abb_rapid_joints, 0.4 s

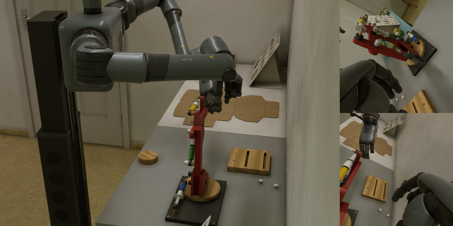R joints 49 94 -52 107 -59 53 137, 502 -226 381, 0 0 -100, 51 86 0, 34, tips 17 11 123, 27 81 125, 6 44 75, -13 41 66. L joints 90 78 -123 129 51 -3 -12, 483 113 221, 41 -8 -91, 11 99 -4, 30, tips 17 -23 123, 26 -70 125, 6 -70 124, -13 -40 66. Torso joints 759. Base. Camera 410 -1485 907, -6 91 -41, 100 6 -1
T_ROB_R: MoveAbsJ [49.2,94.4,-51.8,107.0,-58.8,53.2,137.4], vmax, fine, tool0;
T_ROB_R: g_MoveTo 34.3;
T_ROB_R: Set_thumb [16.9,11.4,123.5];
T_ROB_R: Set_index [26.6,80.6,125.0];
T_ROB_R: Set_middle [5.6,43.8,74.6];
T_ROB_R: Set_ring [-13.1,40.6,66.5];
T_ROB_L: MoveAbsJ [89.6,77.7,-123.0,128.8,50.9,-3.3,-12.0], vmax, fine, tool0;
T_ROB_L: g_MoveTo 30.3;
T_ROB_L: Set_thumb [17.0,-23.3,123.4];
T_ROB_L: Set_index [25.6,-70.0,124.8];
T_ROB_L: Set_middle [5.6,-70.0,124.3];
T_ROB_L: Set_ring [-13.1,-40.3,66.5];
Set_torso [759.4];
Set_base [0.0,0.0,0.0];

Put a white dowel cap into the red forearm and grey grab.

T_ROB_R: MoveAbsJ [48.9,95.3,-51.6,107.8,-58.3,52.8,137.3], vmax, fine, tool0;
T_ROB_R: g_MoveTo 34.6;
T_ROB_R: Set_thumb [17.0,11.5,123.5];
T_ROB_R: Set_index [26.5,80.6,125.1];
T_ROB_R: Set_middle [5.6,43.8,74.7];
T_ROB_R: Set_ring [-13.3,40.6,66.0];
T_ROB_L: MoveAbsJ [88.9,78.4,-122.3,129.5,50.3,-3.8,-12.0], vmax, fine, tool0;
T_ROB_L: g_MoveTo 30.1;
T_ROB_L: Set_thumb [17.1,-22.5,123.3];
T_ROB_L: Set_index [25.9,-69.6,124.8];
T_ROB_L: Set_middle [5.6,-69.6,124.3];
T_ROB_L: Set_ring [-13.2,-40.3,66.6];
Set_base [39.5,0.0,0.1];
